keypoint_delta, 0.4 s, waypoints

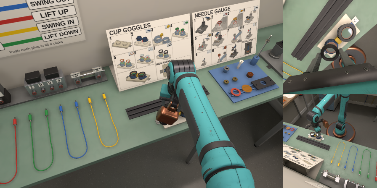R 150 732 475, -1 100 0, 97 0 -23, 58. Camera 821, 3 80 60, 100 -3 0

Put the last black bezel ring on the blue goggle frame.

R506509501510501496492500505
